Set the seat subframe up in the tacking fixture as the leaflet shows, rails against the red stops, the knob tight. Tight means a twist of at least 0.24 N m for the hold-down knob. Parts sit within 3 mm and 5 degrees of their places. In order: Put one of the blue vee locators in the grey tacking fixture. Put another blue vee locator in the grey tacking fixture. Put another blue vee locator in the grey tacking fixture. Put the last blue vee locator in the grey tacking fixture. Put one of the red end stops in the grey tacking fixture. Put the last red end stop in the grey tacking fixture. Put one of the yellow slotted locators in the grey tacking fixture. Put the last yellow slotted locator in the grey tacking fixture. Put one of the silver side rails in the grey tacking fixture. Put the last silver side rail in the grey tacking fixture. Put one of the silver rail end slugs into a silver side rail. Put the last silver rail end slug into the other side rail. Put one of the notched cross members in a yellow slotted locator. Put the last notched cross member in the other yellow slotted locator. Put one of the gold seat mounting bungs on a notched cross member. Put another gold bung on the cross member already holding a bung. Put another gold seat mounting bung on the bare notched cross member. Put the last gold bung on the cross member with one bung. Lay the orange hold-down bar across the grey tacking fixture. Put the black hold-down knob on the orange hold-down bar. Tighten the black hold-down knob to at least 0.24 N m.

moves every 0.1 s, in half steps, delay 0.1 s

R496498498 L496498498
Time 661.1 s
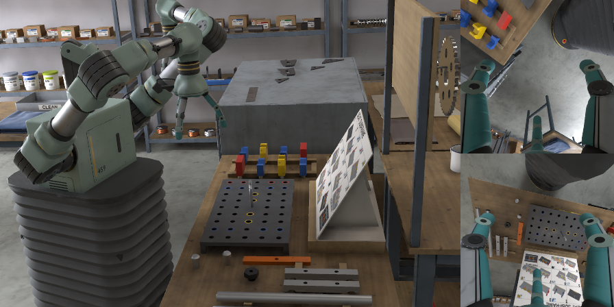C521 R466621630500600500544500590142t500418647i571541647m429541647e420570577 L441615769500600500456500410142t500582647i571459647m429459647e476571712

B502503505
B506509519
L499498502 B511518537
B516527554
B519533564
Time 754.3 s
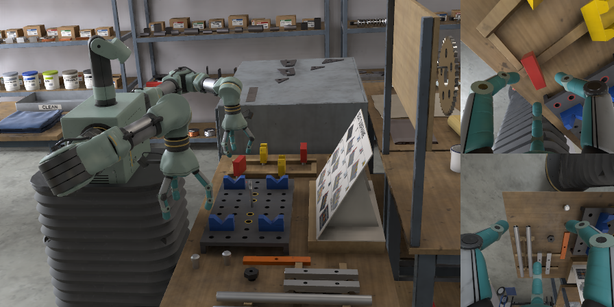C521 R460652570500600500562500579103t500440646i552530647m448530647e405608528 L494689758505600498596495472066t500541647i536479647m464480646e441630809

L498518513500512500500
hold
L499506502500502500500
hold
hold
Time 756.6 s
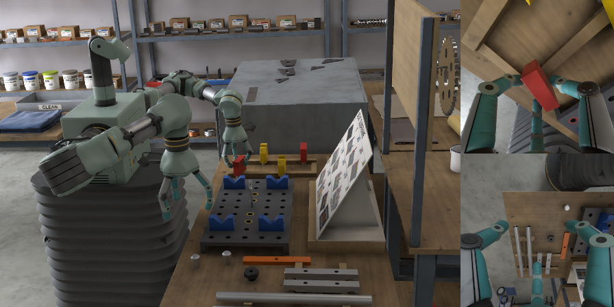C521 R460652570500600500562500579103t500440646i552530647m448530647e405608528 L493702761504600498592495462047t500531647i528484646m473484646e440633809

Lt500495500i496502500m504502500
Lt500498500i496502500m504502500
Lt500501500i496502500m504502500
Li496503500m504503500
Li496503500m504503500
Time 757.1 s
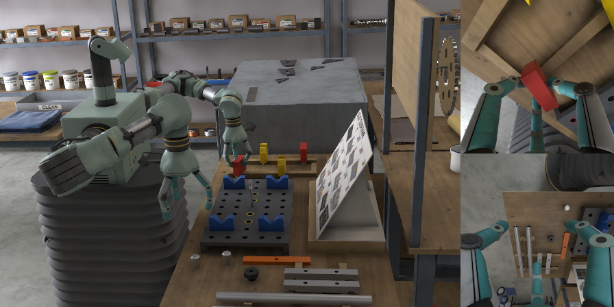C521 R460652570500600500562500579103t500440646i552530647m448530647e405608528 L493702761504600498592495462035t500527647i521487647m479487646e440633809

Li496503500m500501500
Li496503500m499500500
Li495503500
Li495504500
Lt500494498i493505496m507505497
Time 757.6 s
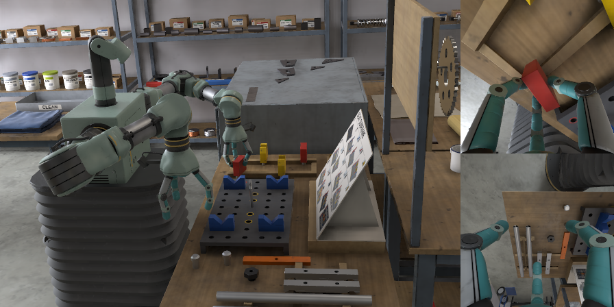C521 R460652570500600500562500579103t500440646i552530647m448530647e405608528 L493702761504600498592495462031t500528647i516489647m480488647e440633809

Lt500483493i482512488m520512489
Lt500473487i473517478m529517480
Lt500471485i475518479m525517481
L498490499
L498478499i481518483m519516484
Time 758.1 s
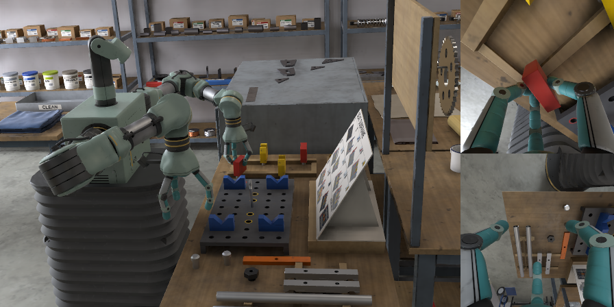C521 R460652570500600500562500579103t500440646i552530647m448530647e405608528 L493702761504600498592495462015t500526646i505491642m494491641e440633809

L503464495501502498500t500472486i480518482
Re502498501 L510452489501510498500e516484494
L520452476500522500500
L531460464500534500500
L538470454500542500500
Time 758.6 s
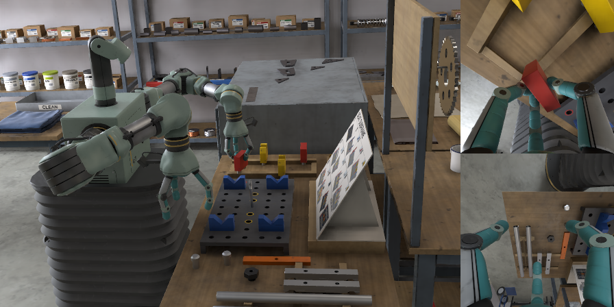C521 R460652570500600500562500579103t500440646i552530647m448530647e405608528 L495695759505600498590495456015t500526646i505491642m494491641e441631809

L541478451500546500500
L544480450498548499500
L544480450498548499500
L542480449498548499500
L544478450500548500500
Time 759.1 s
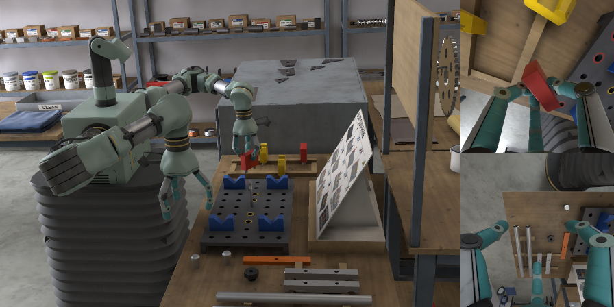C521 R460652570500600500562500579103t500440646i552530647m448530647e405608528 L503692750503600497573495432015t500526646i505491642m494491641e453629803

L542478449500548500500
L544480450499548497500
L544480450499548497500
L544480450498548499500
L544480450500548500500e558476448
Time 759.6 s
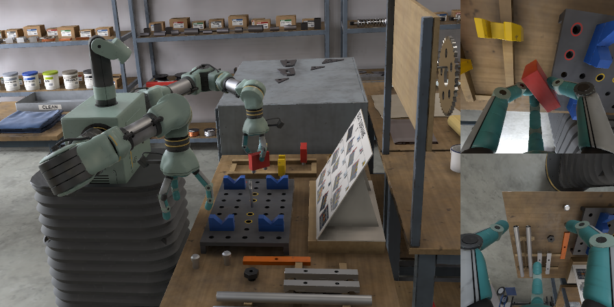C521 R460652570500600500562500579103t500440646i552530647m448530647e405608528 L513689739502600495543495410015t500526646i505491642m494491641e465626795

L542480449500548500500
L542480449500548500500
L542478449498548499500
L544480450498548499500
L543482452499546497500
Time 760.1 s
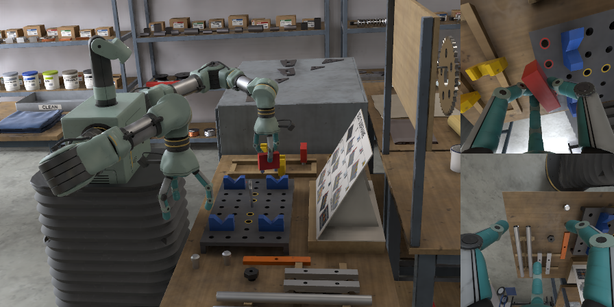C521 R460652570500600500562500579103t500440646i552530647m448530647e405608528 L521686729500600495514495401015t500526646i505491642m494491641e475622786

L538496458499540497500
L529516467501532498500
L517532479500522500500
L508534488
L502524496
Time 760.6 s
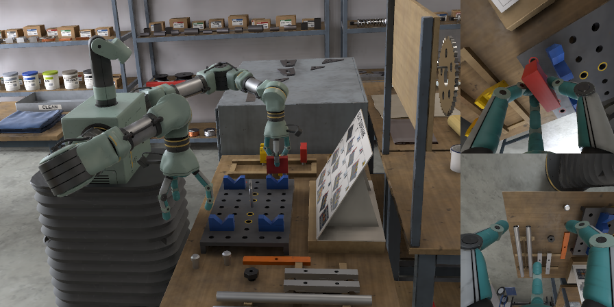C521 R460652570500600500562500579103t500440646i552530647m448530647e405608528 L529687721499600495488495401015t500526646i505491642m494491641e483621777

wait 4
L497496501
hold
hold
L497498501500502500500
L499502502
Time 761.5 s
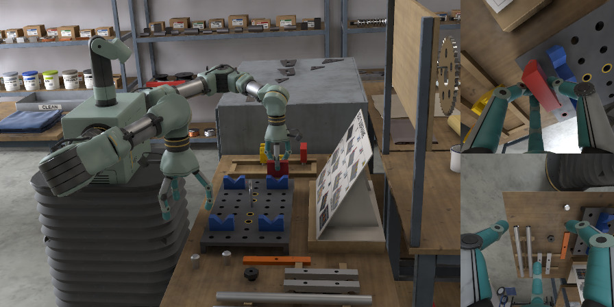C521 R460652570500600500562500579103t500440646i552530647m448530647e405608528 L529690721499600495486495401015t500526646i505491642m494491641e483623776

L498508504502502501500
L500510504502502501500
L498510504502502501500
L499510502
L497510501
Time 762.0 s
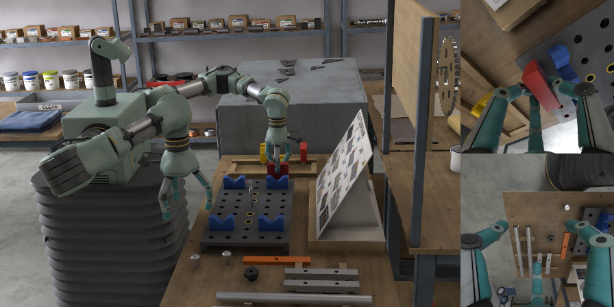C521 R460652570500600500562500579103t500440646i552530647m448530647e405608528 L530693721498600496484496401015t500526646i505491642m494491641e484624776

L497510501
L497508501
L497508501
L497506501
L497506501
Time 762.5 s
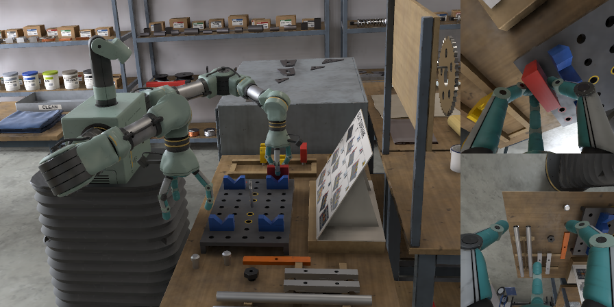C521 R460652570500600500562500579103t500440646i552530647m448530647e405608528 L530696721499600496484496401015t500526646i505491642m494491641e484625776

L497504501
hold
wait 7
L498500499t500485494i489510492m510509493
Lt500501500i499500500m501500500
L498498499t500501500i501499500m499499500
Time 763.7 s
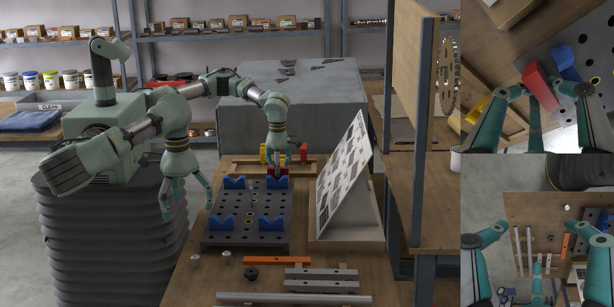C521 R460652570500600500562500579103t500440646i552530647m448530647e405608528 L529697721499600496484496401016t500526646i505491642m494491641e484626776

Lt500503500i502499500m498499500
Lt500503500i503499500m497499500
L499494502t500508500i513495501m488495502
L499482502t500516500i528488502m474490503
L500464504500498500500t500512500i528490503m476491503
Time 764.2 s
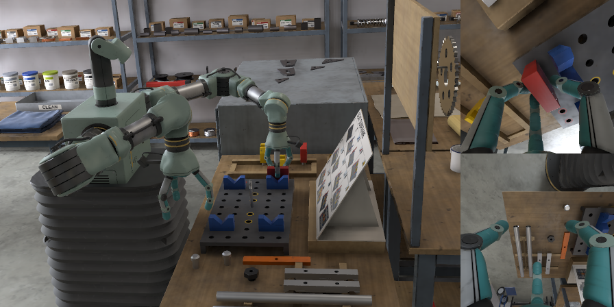C521 R460652570500600500562500579103t500440646i552530647m448530647e405608528 L530696721498600496484496401033t500534646i513486643m485486643e484626775

L506440516500490500500t500505500i517495502m484495502
L511426532500478500500t500499500
L520436547500466500500
L524462560500458500500
L528486567500452500500
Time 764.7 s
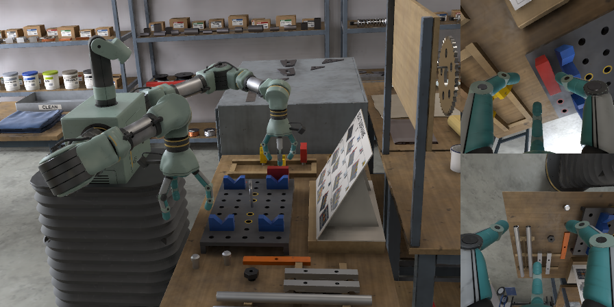C521 R460652570500600500562500579103t500440646i552530647m448530647e405608528 L532686726499600496496496400066t500542646i535479646m465480646e482621777

L531498570500450500500
L531502570501450498500
L528502571501450498500
L528504571501450498500
L528504571500450500500
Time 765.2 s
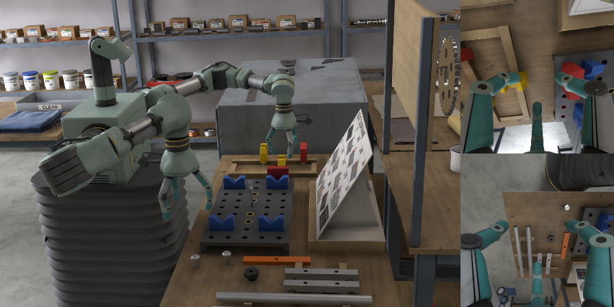C521 R460652570500600500562500579103t500440646i552530647m448530647e405608528 L538685738500600496527496404066t500541646i535479646m465480646e479621781

L531504570500450500500
L531504570501450498500
L531502570501450498500
L529502569501450498500
L529502569501450498500
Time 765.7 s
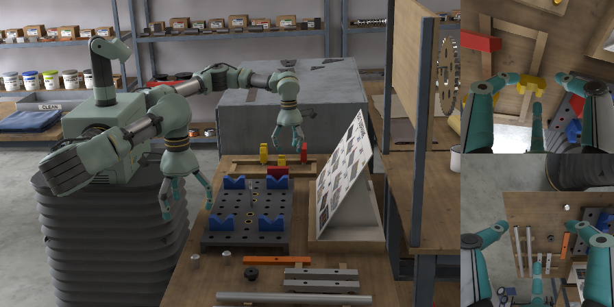C521 R460652570500600500562500579103t500440646i552530647m448530647e405608528 L545687754502600496561496421066t500541646i535479646m465480646e478623783

L529504569501450498500
L529504569501450498500
L530502567500450500500
L530502567500450500500
L530502567501450498500
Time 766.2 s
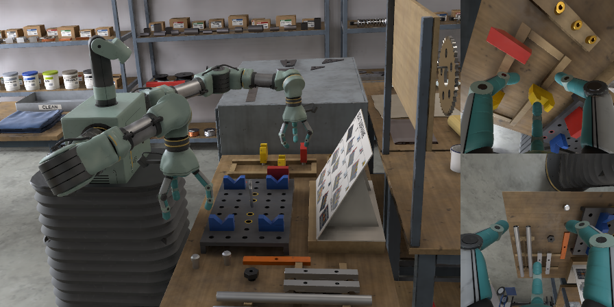C521 R460652570500600500562500579103t500440646i552530647m448530647e405608528 L551688768503600497585495447066t500541646i535479646m465480646e479625782

L528504567501452498500
L526502566501454498500
L523504558501460498500
L518508546503466499500
L512514530503478499500
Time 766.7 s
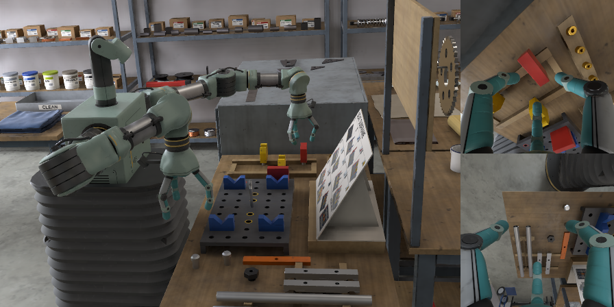C521 R460652570500600500562500579103t500440646i552530647m448530647e405608528 L557689780505600498597495475066t500541646i535479646m465480646e484627776

L506518516
L502514505500496500500
L497508501500498500500
hold
hold
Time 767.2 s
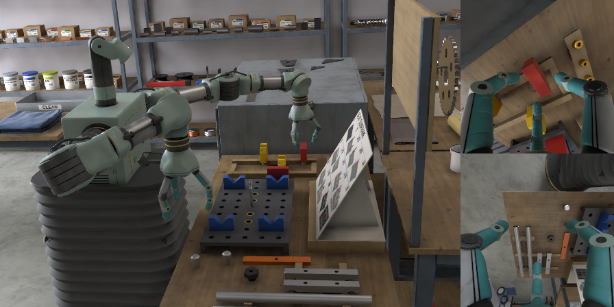C521 R460652570500600500562500579103t500440646i552530647m448530647e405608528 L559692784504600499599495484066t500541646i535479646m465480646e487630772

L496496500
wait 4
L495496497
hold
L495496497
hold
hold
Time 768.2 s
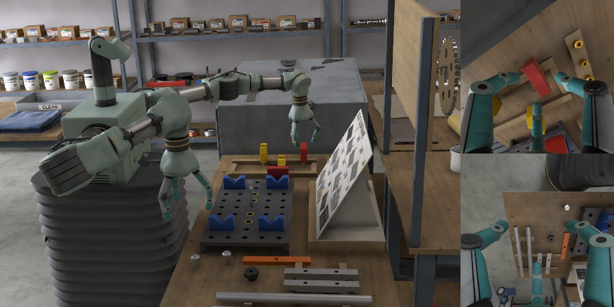C521 R460652570500600500562500579103t500440646i552530647m448530647e405608528 L559692784505600499599495485066t500541646i535479646m465480646e486630772

L492508498t500496500i497502500m503502500
L487520498501498498500m504502500
L487536500t500495500i497502500
L490544502t500495500i497502500m504502500
L494542499i497502500
L496534498i497502500m503502500
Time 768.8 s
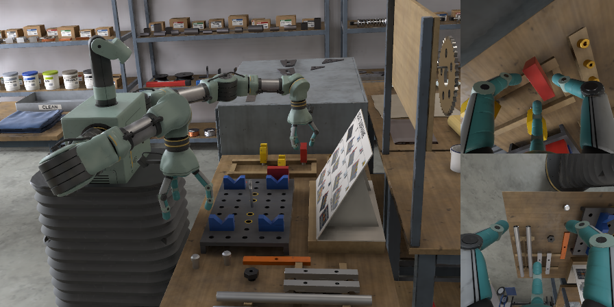C521 R460652570500600500562500579103t500440646i552530647m448530647e405608528 L558697784505600500599495485056t500536646i532481646m469482646e485632775

L496520498t500490497i487508496m513508496
Lt500497500i497502500m503502500
Lt500502501i502499501m498499501
hold
hold
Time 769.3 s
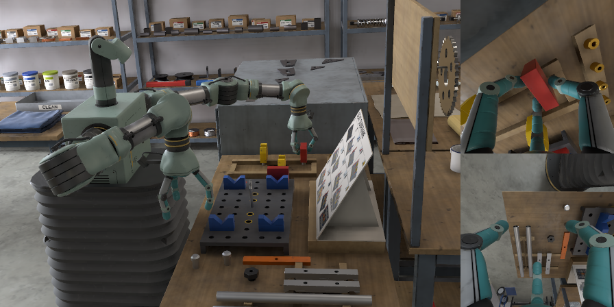C521 R460652570500600500562500579103t500440646i552530647m448530647e405608528 L558702784505600500599495485043t500530646i525485645m475486646e485635775

hold
Lt500495500i496502500m504502500
Li496502500
Lt500495500
Lt500495500i496502500m504502500
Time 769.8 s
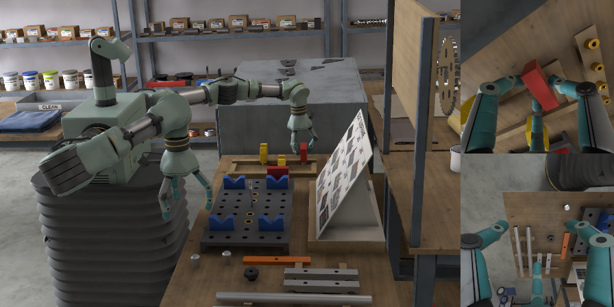C521 R460652570500600500562500579103t500440646i552530647m448530647e405608528 L558702784505600500599495485042t500529647i525485646m475486646e485635775

Lt500495500i497502500m504502500
Lt500500499i497502500m504502500
Lt500501499i497502500m501501500
Lt500501500i496502500m499500500
Li496502500
Li496503500
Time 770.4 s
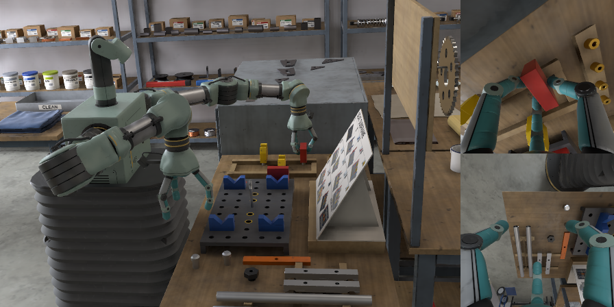C521 R460652570500600500562500579103t500440646i552530647m448530647e405608528 L558702784505600500599495485035t500527646i521487646m479487647e485635775

Li496503500
Li496503500
Lt500494498i494504497m506504498
Lt500483493i482512489m519511491
Lt500474487i473518479m529517481
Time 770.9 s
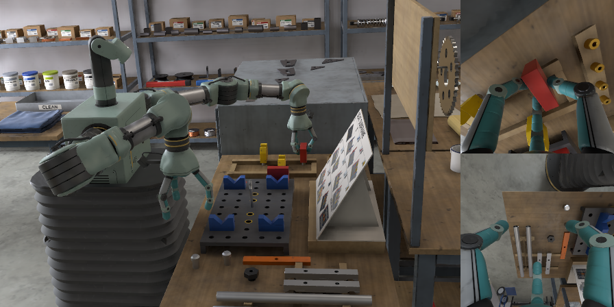C521 R460652570500600500562500579103t500440646i552530647m448530647e405608528 L558702784505600500599495486032t500527647i516489647m479488646e485635775

Lt500472485i474519479m526517481
L496488498t500470484i483519485m515516488
L496476498t500469484i486520487m512516490
L496454498t500471485i487521487m511517490
L495430497500502500500i488522486m511518489
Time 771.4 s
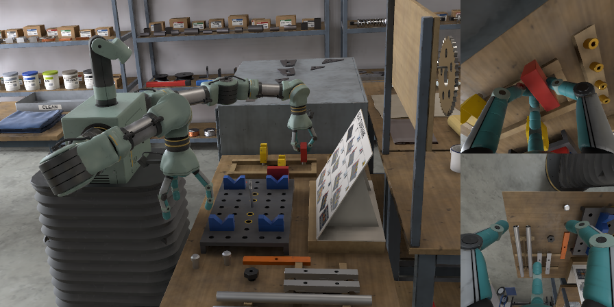C521 R460652570500600500562500579103t500440646i552530647m448530647e405608528 L558701784505600499599495485016t500525646i504490642m493490641e485634775

L485404489500508500500
L469386476500518500500
L453390460498530499500i489523486m510519489
L438414448500540500500
L428444441500546500500t500470484i491524487m509519490
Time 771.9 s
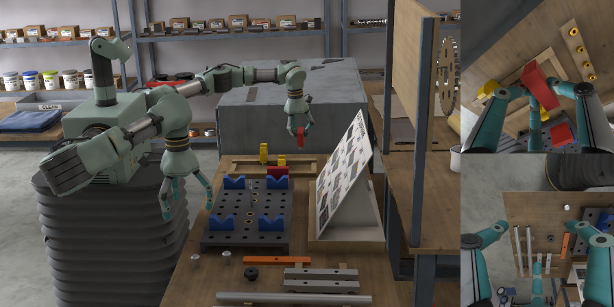C521 R460652570500600500562500579103t500440646i552530647m448530647e405608528 L553682780505600499597494475016t500525646i504491642m493491641e480624780

L426466438500548500500
L426478436499548502500i492524487m507519491
L426482436499550502500
L425486435499550502500t500470483i493525487m506519491
L425488435498550499500
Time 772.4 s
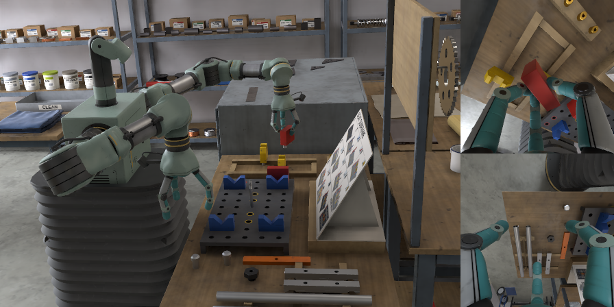C521 R460652570500600500562500579103t500440646i552530647m448530647e405608528 L541677769505600498585495447016t500526646i504491642m493491642e470620790

L425494435497550501500t500469483i494525488m505519492
L426496436497550501500i495525489m504519493
L426500436499550502500
L426504438500548500500m503520493
L426506436500548500500
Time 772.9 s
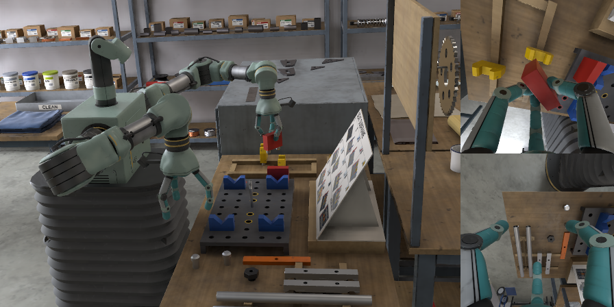C521 R460652570500600500562500579103t500440646i552530647m448530647e405608528 L524676755503600496559495419015t500526646i505491642m492492642e464620795

L426510438500548500500t500468482i496524489m503521492
L426512436499550502500
L426516436499550502500
L426520436497550501500
L426522436498550499500
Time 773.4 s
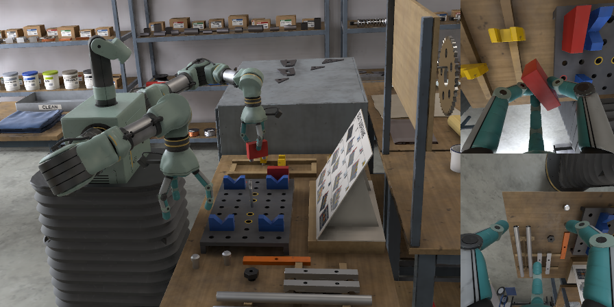C521 R460652570500600500562500579103t500440646i552530647m448530647e405608528 L510680742502600496528495404015t500526646i505492642m492492642e462621797

L427524439498548499500
L429526440500548500500i496524490m502521493
L435526445499544502500e519500487
L445526454499538502500
L458526467499526502500
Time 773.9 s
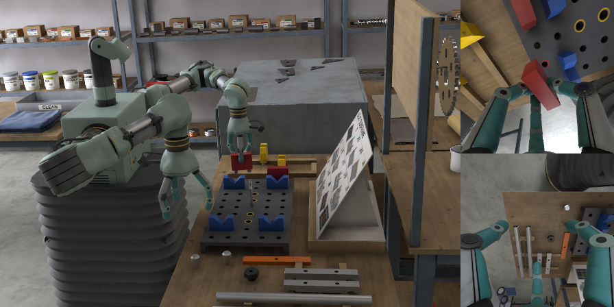C521 R460652570500600500562500579103t500440646i552530647m448530647e405608528 L496685730500600495495495400015t500526646i504492643m492492642e464622796

L475524479500516500500
L486520491
hold
hold
L497496501497500501500
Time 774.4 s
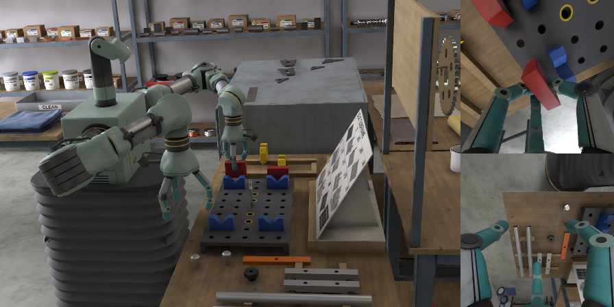C521 R460652570500600500562500579103t500440646i552530647m448530647e405608528 L492690726500600495485495401015t500526646i504492643m492492642e466623794

L497496501
Lt500467481i497524490
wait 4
L500496500
hold
hold
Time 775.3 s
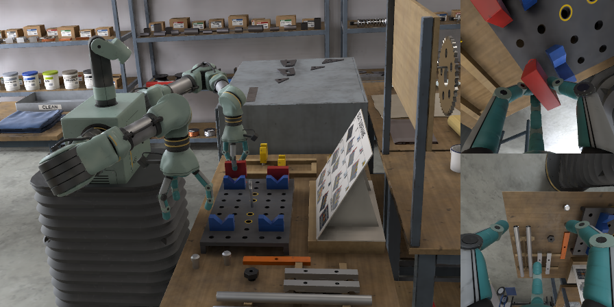C521 R460652570500600500562500579103t500440646i552530647m448530647e405608528 L492690726499600494485494401015t500526646i504492643m492492642e466624794

L499496502
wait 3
L497496501503502499500
L497498501
L499500502504504500500
L499502502506506501500
